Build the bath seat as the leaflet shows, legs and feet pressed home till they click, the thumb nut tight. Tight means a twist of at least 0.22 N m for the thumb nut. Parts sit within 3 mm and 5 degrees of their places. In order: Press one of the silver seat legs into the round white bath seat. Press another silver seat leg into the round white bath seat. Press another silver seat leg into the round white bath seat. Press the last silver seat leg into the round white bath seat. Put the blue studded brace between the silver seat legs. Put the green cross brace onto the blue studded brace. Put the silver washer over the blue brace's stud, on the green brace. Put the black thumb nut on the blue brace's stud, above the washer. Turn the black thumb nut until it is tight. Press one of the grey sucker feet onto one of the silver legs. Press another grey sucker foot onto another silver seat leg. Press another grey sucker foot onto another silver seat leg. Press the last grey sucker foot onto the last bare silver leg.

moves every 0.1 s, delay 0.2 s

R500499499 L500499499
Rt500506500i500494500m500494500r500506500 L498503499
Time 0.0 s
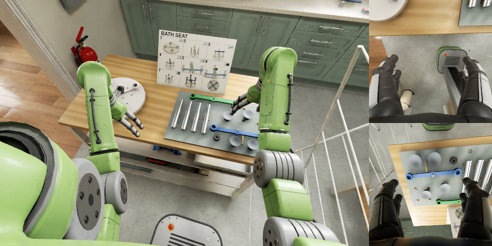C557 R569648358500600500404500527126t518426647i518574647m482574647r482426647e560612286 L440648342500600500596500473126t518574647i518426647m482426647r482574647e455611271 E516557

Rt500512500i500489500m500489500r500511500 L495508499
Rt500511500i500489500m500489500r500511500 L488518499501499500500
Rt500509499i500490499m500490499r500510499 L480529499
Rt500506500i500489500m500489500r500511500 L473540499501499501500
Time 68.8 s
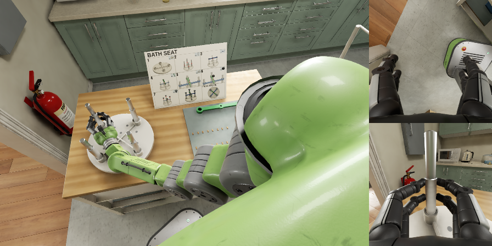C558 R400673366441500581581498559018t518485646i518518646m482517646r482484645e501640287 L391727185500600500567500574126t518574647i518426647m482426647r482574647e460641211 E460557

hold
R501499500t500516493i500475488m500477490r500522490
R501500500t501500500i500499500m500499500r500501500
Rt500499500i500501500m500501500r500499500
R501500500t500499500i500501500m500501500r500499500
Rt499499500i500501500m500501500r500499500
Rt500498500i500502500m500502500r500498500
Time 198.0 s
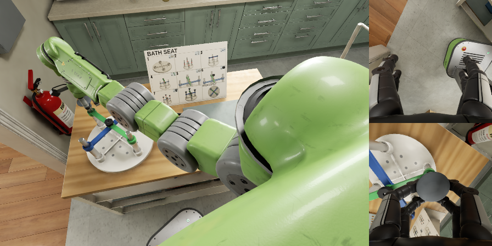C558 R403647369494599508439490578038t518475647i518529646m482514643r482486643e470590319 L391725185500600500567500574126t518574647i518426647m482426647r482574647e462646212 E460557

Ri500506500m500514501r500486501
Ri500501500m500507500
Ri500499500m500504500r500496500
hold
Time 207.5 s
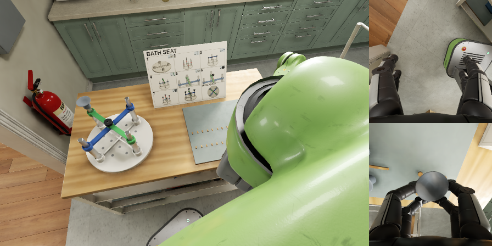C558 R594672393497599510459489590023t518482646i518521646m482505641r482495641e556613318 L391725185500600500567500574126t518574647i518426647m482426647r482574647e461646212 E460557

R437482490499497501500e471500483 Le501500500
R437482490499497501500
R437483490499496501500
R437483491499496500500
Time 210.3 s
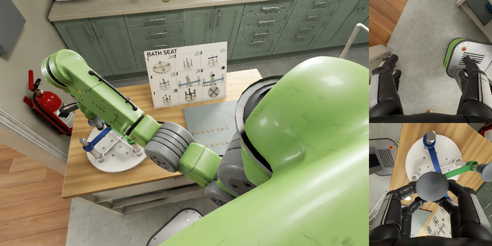C558 R426635337495600508440490579023t518482646i518521646m482505641r482495641e491601296 L391725185500600500567500574126t518574647i518426647m482426647r482574647e462646212 E460557

R482507487500499501500
R492506494
R499504499
Rt500529487i500459477m500477486r500523486
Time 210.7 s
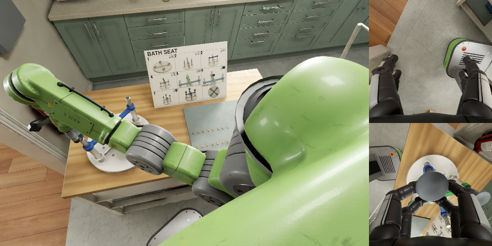C558 R411638327495599508439490578023t518482646i518521646m482505641r482495641e482601294 L391725185500600500567500574126t518574647i518426647m482426647r482574647e462646212 E460557

R502500501500500501500
hold
hold
R501501500
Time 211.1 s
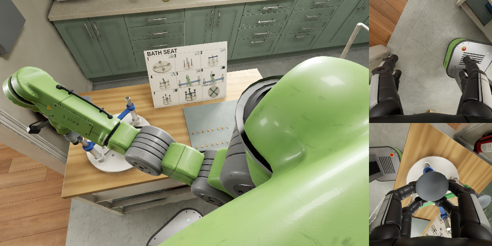C558 R410638327494599508439489578023t518482646i518521646m482505641r482495641e482601294 L391725185500600500567500574126t518574647i518426647m482426647r482574647e462646212 E460557

R502502501
R502503502
R502503502
R501503501
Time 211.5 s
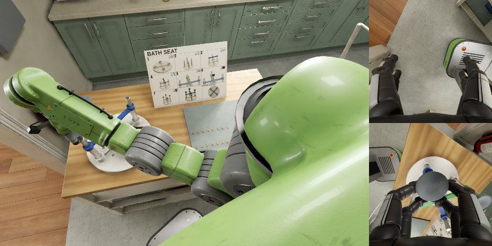C558 R410639327493599508439489578023t518482646i518521646m482505641r482495641e482602294 L391725185500600500567500574126t518574647i518426647m482426647r482574647e462646212 E460557

R501503501
R502504500
R502504500
R502505500
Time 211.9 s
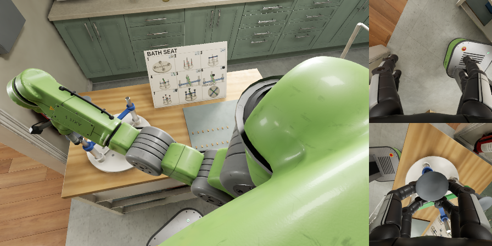C558 R410641328493599508439489578023t518482646i518521646m482505641r482495641e482603295 L391725185500600500567500574126t518574647i518426647m482426647r482574647e462646212 E460557

R501504500
R501504500
R501506500
R502508500
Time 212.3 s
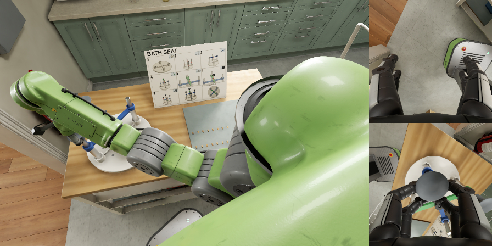C558 R410642328493599508439489578023t518482646i518521646m482505641r482495641e482604295 L391725185500600500567500574126t518574647i518426647m482426647r482574647e462646212 E460557

R502509500
R501510500
R500506501
R501504500
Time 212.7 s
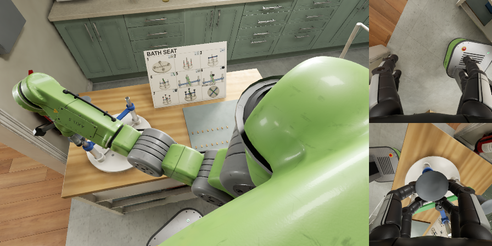C557 R410645328493599508439490578023t518482646i518520646m482505641r482495641e482605295 L391725186500600500567500574126t518574647i518426647m482426647r482574647e461646212 E460557

R501505500
R501505500
R501505500
R501507500
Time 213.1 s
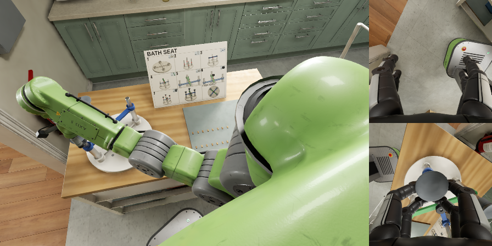C557 R410647328493599508439489578023t518482646i518520646m482505641r482495641e482607295 L391725185500600500567500574126t518574647i518426647m482426647r482574647e462646212 E460557

R500508500
R500510500
R500500501500500500500
R500500501500500499500t500530485
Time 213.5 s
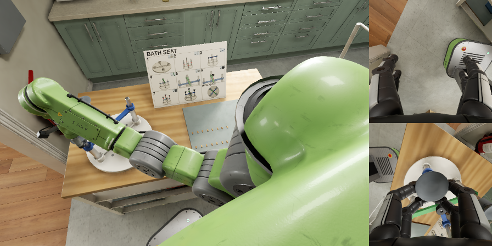C557 R409647328492599508439489578022t518482646i518520646m482505641r482495641e482607295 L391725186500600500567500574126t518574647i518426647m482426647r482574647e461646212 E460557

hold
R501500500
hold
hold
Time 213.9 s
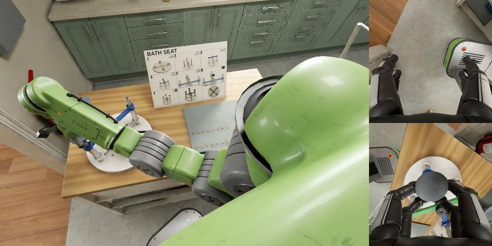C557 R410647328493599508439489578022t518482646i518520646m482505641r482495641e482607295 L391725185500600500567500574126t518574647i518426647m482426647r482574647e462646212 E460557

R501499500
R501497500
hold
hold
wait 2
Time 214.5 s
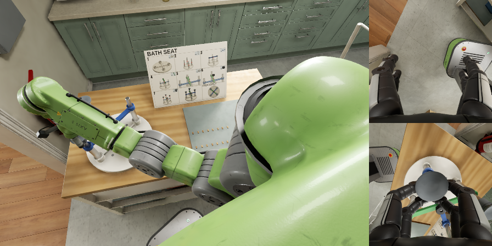C558 R410647328493599508439490578023t518482646i518520646m482505641r482495641e483607294 L391725185500600500567500574126t518574647i518426647m482426647r482574647e462646212 E460557

hold
R501499500t500516494i500477492m500488494r500512494
R501500500t500501500i500499500m500499500r500501500
Rt500499500i500501500m500501500r500499500
Rt500499500i500501500m500501500r500499500
Rt500499499i500501499m500501499r500499499
Rt500498500i500502500m500502500r500498500
Rt500492499i500508500m500514502r500486502
Rt500485499i500513500m500522504r500478504
Rt500483500i500517500m500526504r500473504
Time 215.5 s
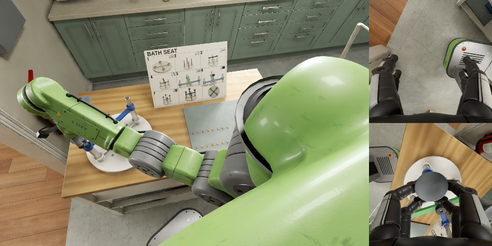C558 R410647328493599508439489578030t518477647i518524646m482509642r482492642e483607294 L391725185500600500567500574126t518574647i518426647m482426647r482574647e462646212 E460557

Rt500488500i500514500m500522502r500478502
Ri500508500m500514501r500486501
Rt500498500i500502500
Rr500496500
